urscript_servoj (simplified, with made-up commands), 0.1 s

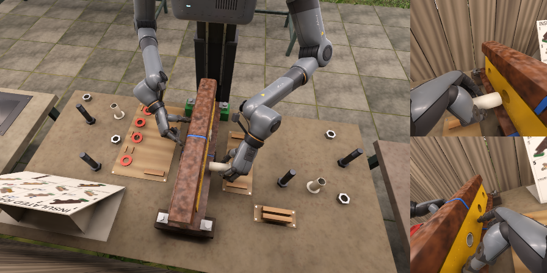R joints -19 20 -24 117 46 -37 35, 435 -49 113, 0 87 -50, 99 -7 -11, 67, tips 17 -10 123, 29 103 125, 6 44 75, -13 40 67. L joints 10 38 -38 105 25 -42 61, 559 108 117, 3 -52 -85, -100 -5 0, 24, tips 16 -23 123, 25 -64 125, 6 -63 124, -14 -43 56. Torso joints 772. Base. Camera 840 87 795, -51 -8 -86, -15 99 0
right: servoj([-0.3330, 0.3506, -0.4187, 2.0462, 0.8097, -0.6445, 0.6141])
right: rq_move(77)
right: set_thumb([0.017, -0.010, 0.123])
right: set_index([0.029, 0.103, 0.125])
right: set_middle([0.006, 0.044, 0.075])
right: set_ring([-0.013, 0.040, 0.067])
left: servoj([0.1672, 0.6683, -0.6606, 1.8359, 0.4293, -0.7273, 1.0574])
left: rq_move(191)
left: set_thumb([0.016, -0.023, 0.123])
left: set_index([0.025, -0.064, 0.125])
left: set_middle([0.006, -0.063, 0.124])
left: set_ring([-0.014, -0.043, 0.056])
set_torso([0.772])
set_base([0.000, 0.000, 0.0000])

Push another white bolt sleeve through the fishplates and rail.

right: set_thumb([0.016, -0.011, 0.122])
right: set_index([0.029, 0.104, 0.124])
right: set_middle([0.006, 0.044, 0.074])
right: set_ring([-0.013, 0.039, 0.068])
left: servoj([0.1665, 0.6603, -0.6628, 1.8380, 0.4180, -0.7328, 1.0626])
left: rq_move(230)
left: set_thumb([0.019, -0.042, 0.119])
left: set_index([0.024, -0.052, 0.122])
left: set_middle([0.006, -0.057, 0.122])
left: set_ring([-0.013, -0.043, 0.056])
